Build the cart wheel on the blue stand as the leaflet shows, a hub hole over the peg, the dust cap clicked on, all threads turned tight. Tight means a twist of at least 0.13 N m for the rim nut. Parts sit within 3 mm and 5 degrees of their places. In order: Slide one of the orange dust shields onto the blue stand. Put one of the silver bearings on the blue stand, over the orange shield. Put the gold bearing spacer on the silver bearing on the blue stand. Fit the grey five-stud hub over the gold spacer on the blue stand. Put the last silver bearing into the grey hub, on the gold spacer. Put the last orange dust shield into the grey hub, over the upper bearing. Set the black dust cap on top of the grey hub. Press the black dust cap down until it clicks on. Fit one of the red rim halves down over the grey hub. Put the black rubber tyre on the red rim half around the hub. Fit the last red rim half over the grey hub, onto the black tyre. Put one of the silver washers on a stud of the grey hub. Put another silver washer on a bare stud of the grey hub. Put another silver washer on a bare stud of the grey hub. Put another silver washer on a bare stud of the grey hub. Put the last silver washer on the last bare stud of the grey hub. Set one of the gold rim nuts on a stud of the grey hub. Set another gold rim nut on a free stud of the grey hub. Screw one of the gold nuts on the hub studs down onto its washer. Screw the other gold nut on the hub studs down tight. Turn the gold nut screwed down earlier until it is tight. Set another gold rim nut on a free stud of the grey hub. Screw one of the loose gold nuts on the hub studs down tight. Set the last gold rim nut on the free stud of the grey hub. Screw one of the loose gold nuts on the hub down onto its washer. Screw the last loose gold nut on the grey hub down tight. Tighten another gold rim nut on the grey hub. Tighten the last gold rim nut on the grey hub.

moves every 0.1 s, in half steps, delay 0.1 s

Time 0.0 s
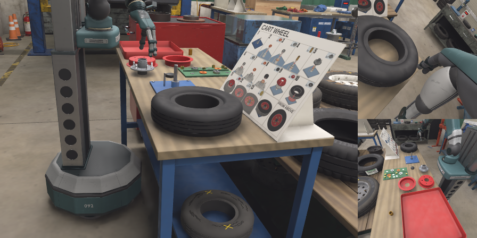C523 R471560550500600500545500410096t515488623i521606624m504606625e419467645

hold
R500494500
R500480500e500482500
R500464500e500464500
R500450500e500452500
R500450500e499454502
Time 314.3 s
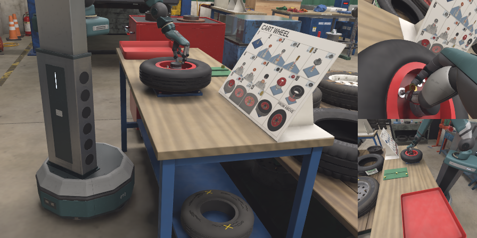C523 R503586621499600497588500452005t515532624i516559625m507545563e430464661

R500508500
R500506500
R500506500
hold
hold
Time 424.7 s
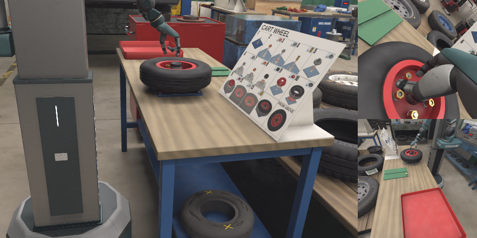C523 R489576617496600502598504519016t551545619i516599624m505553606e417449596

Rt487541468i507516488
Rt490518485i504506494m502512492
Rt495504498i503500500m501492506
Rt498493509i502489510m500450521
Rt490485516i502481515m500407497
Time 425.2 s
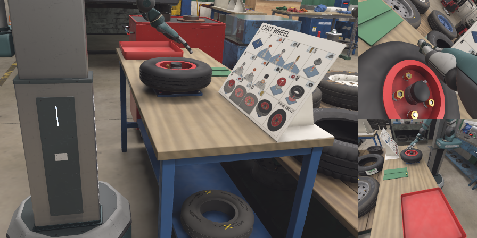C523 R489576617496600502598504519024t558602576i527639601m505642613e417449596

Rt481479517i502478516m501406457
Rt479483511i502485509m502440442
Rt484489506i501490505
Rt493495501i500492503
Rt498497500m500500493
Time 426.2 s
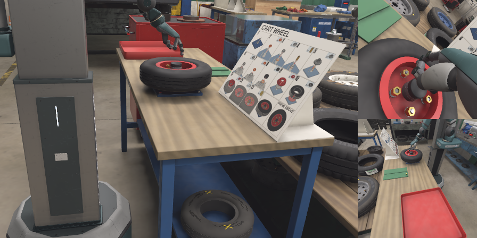C523 R489575612492600501599508515000t533578594i529610621m506540564e416448594

R505494414496516517500
R505508424496514517500
R505520447497508510500
R501524470498504506500
R500516487
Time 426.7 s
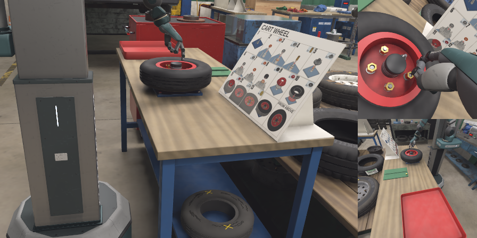C523 R490576595480598499598520504000t533578594i529610621m506540564e419449589

hold
hold
hold
R498520499
R498538499
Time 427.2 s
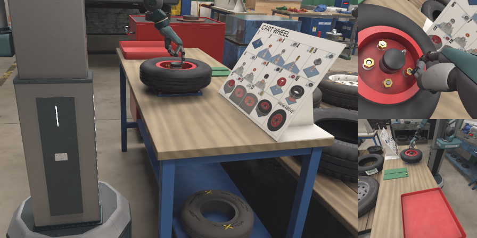C523 R490578594479598499598521504000t533578594i529610621m506540564e421450588

R498542499500502500500
R498534496
R490520490
R486508486500504500500
R480500486
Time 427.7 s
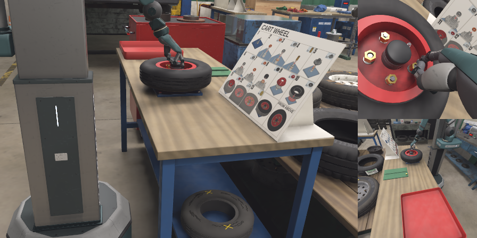C523 R489586593479598499598521502000t533578594i530612620m506540564e425453588

R478500489i499498501
R475500495
R477500502
R481500510500498500500
R488500518500494500500i502495502
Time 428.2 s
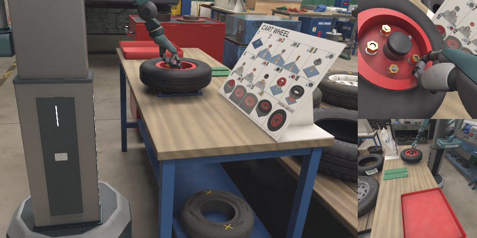C523 R484586591479598500598521501000t533578594i527614619m506540564e424452587

R495494522i502495503
R503488525500492500500i503496502
R513488526i504499501
R522492518i503498500
R526504509500498500500i502502499
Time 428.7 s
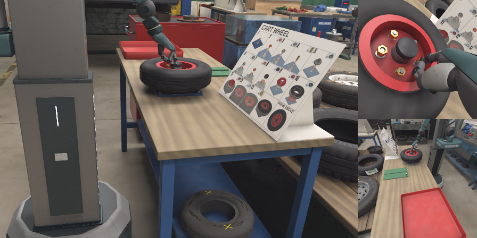C523 R484584596479598499598521505000t533578594i529605623m506540564e422451589

R527514501
R519514492500502500500i500502499
R511506480500506500500i499503499
R500500474500506500500i499503499
R490500474500506500500i498502499
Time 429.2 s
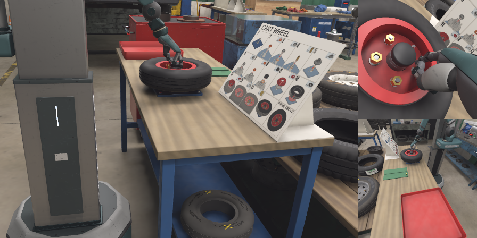C523 R489586595479598499598521503000t533578594i532610621m506540564e426453588

R482500480i497499500
R477500487500504500500i496497501
R477500494i496496502
R476500501500500500500i498493503
R480502509499496502500i500495502
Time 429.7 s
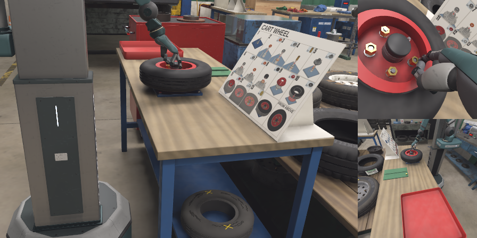C523 R485586591480598500598520500000t533578594i527615619m506540564e424452587

R485500516i501494503
R495494522500494500500i502496502
R503488525500494500500i502497501
R511488524500494500500i503499500
R519492515i503499500
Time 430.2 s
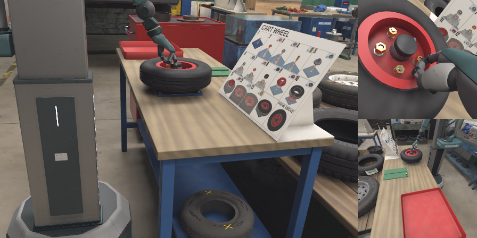C523 R483585595480598499598520504000t533578594i526605623m506540564e422451589

R525504507500498500500i504502499
R527514501i503503499
R522514492500502500500i502508498
R512508479500506500500i500505499
R500502474500506500500i500506498
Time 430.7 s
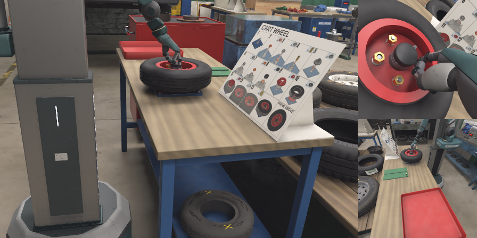C523 R488586596480598499598520505000t533578594i532604623m506540564e425453589

R490502474500506500500i499505498
R484502479i498502499
R478502482500504500500i496499501
R476500491i496498501
R476500498500500503500i495497502
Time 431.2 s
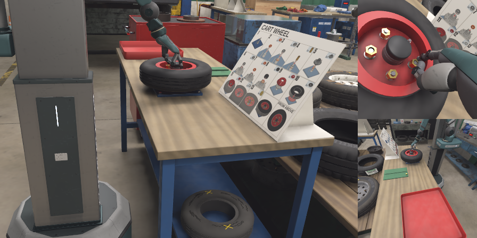C523 R486586592480598500598520501000t533578594i532618618m506540564e424452587

R478502508500498503500i496494503
R483502515500496503500i498492503
R489498520499494502500i500490504
R497494523500494503500i502489504
R505492522500494503500i505489505
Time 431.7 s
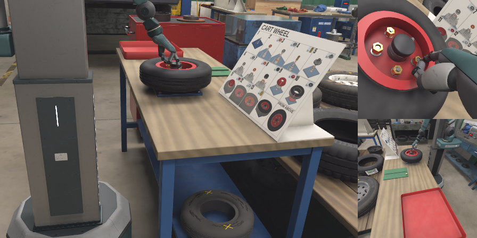C523 R484586593480598499598520503000t533578594i522619617m506540564e422451588

R512494520i506486506
R524504512i503496502
R526514503i501501500
R518516491499502502500i501504499
R510516482499504502500
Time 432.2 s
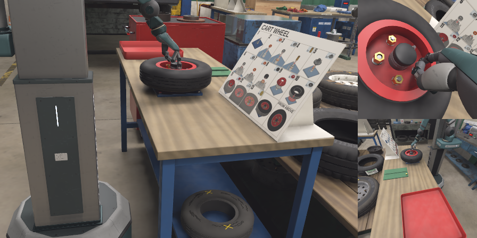C523 R488585596480598499598520505000t533578594i529607623m506540564e425453589

R499506476499506502500i500502499
R489500476i499502499
R482500480500504500500
R480500489i499498501
R478500495
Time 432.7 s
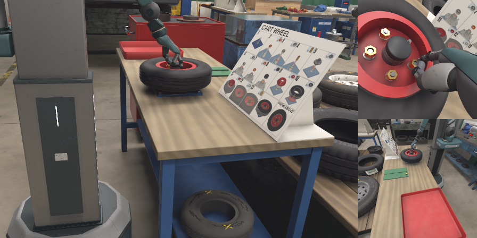C523 R487587592480598500598520501000t533578594i530615619m506540564e425453587

R476500501
R480500509500498503500i500493503
R486500517499496502500i501491503
R494494523500494500500i502492502
R501490527500492500500
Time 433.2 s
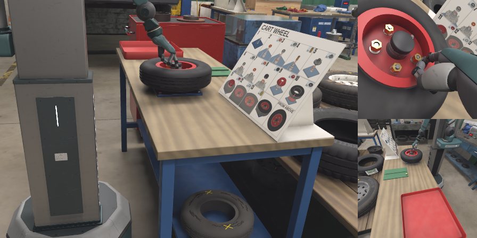C523 R483587593479598500598521502000t533578594i525609622m506540564e423452588

R512488523i504500500
R519492515500496500500i502503500
R525504507i501504499
R529514503500500500500
R520516491500502500500i500504498
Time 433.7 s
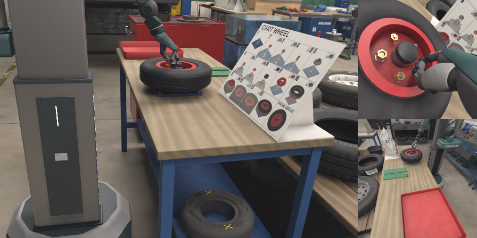C523 R487585596480598499598520505000t533578594i529608622m506540564e425453590

R511508480500506500500
R499502476500506500500i499501500
R492498478500506500500
R484500485i498498501
R482500488i498496502
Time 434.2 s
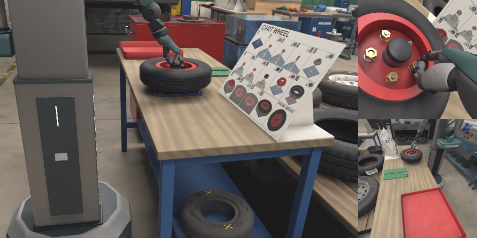C523 R488587593480598500598520502000t533578594i530614620m506540564e426453588

R485500493i499496502
Ri500494502
R497500500
Ri502497501
R499500502
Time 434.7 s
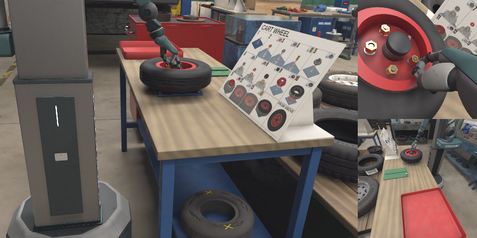C523 R485587591480598500598520501000t533578594i527608622m506540564e425453587

R492500504i502500500
R485500506
R484500513500498500500i502501500
R488500518500496500500i502501500
R495494522500494500500
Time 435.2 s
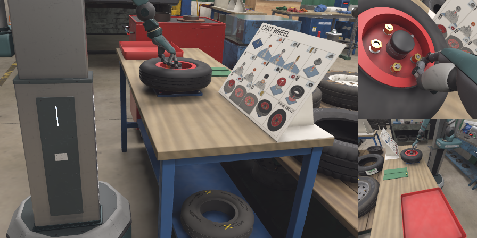C523 R483587592480598500598520502000t533578594i527608623m506540564e423452588

R504488524500494500500i504501499
R514488521500494500500i502502499
R521492515i501503499
R526504509i500504498
R527514501i499502499
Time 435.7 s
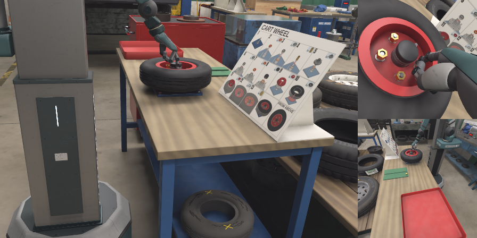C523 R486585597480598499598520505000t533578594i530610621m506540564e424452589

R518514491500502500500i498500500
R508506481500504500500
R499502476500506500500
R492500478500506500500
R484500482i498497501
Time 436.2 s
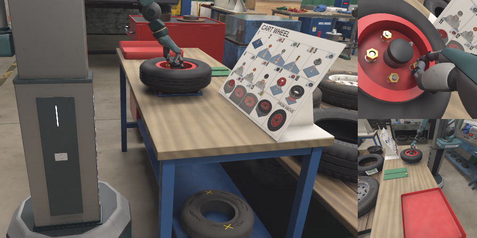C523 R488587593479598500598521502000t533578594i530613620m506540564e426454588

R479500488500502500500
R475502495i499495502
R476500501i500494502
R480500509500498500500i501493503
R486500517500496500500i502494502
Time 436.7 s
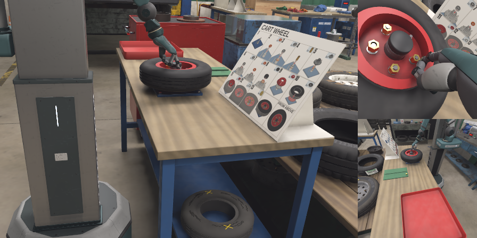C523 R483587592480598500598520501000t533578594i526609622m506540564e424452587

R495494522499494502500
R503490525499492502500
R511488522i502502499
R517492514500496500500i501503499
R525504507
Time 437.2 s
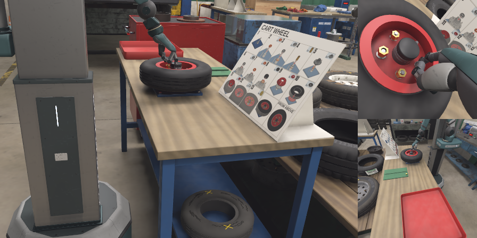C523 R484585596479598499598521505000t533578594i529606622m506540564e423452589

R527514501500500500500i500504499
R520514491500504500500
R509508479500506500500i499502499
R499502476500506500500i499501500
R491500477500506500500i498500500
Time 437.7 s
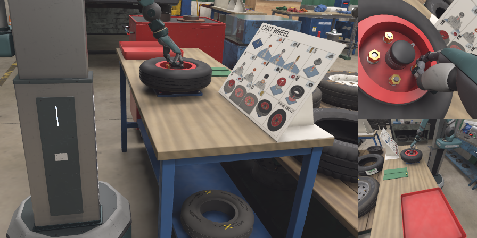C523 R489587594479598499598521503000t533578594i530613620m506540564e427454588

R484500482i498498501
R480500489500502500500
R477500497i499495502
R477500502
R481500510500498500500i501493503
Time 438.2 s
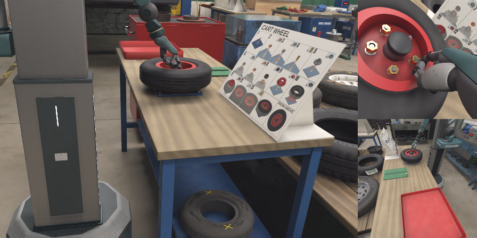C523 R485587591479598500598521501000t533578594i527613620m506540564e425453587

R488498518500494500500
R495494522i502497501
R503490525500494500500i503499500
R512488523500494500500i503499500
R519492515i502501499
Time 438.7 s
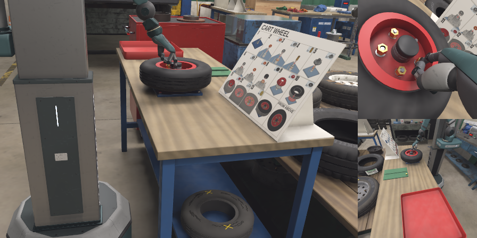C523 R483586596480598499598520505000t533578594i528605623m506540564e423452589

R525504507i501503499
R527514501i500504499
R520514491500502500500
R509506479500504500500i498504499
R499502476500506500500i498502499
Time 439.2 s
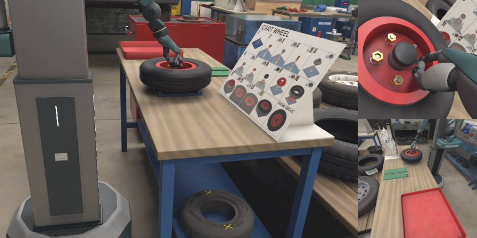C523 R489587595479598499598521504000t533578594i530611621m506540564e427454589

R491500477500506500500i498501499
R484500482
R480500486500504500500i498497501
R477500494500502500500i499497501
R477500502i500497502
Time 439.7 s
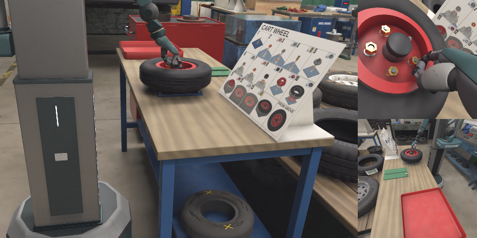C523 R485587591480598500598520500000t533578594i527614619m506540564e425453587

R483500512500496500500i501496502
R488498518500494500500
R495494522499494502500i502494502
R503490525499492502500
R514488524
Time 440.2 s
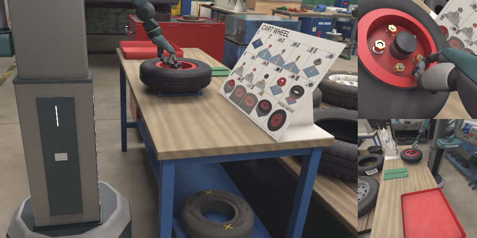C523 R482587594479598499598521503000t533578594i525607622m506540564e424452588

R520492519500496500500i504501500
R525504510i504502499
R527514501i503503499
R523514491500502500500i501504499
R511508480500506500500i500504499
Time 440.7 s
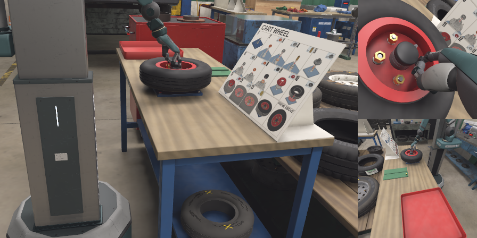C523 R488587596479598499598521505000t533578594i532607622m506540564e426454589

R499500476i500504499
R491500477500506500500i499503499
R485500480i498500500
R481500485500504500500i497497501
R483500489i496495502
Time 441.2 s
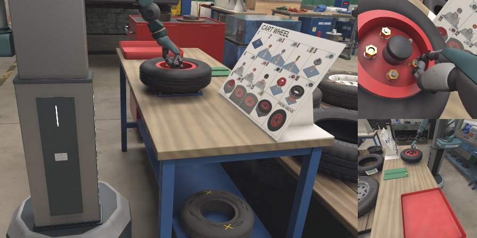C523 R487587592479598499598521502000t533578594i533616619m506540564e426454588

Ri496494502
Ri497495502
Ri498495502
Ri499495502
R496500502i500495502
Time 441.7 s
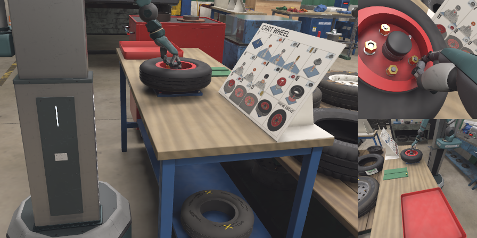C523 R486588591479598500598521501000t533578594i527612620m506540564e425453587

R492500504i501495502
R485500506500498500500i502496502
R483500512
R489498517500496500500i502500500
R498492522500494500500
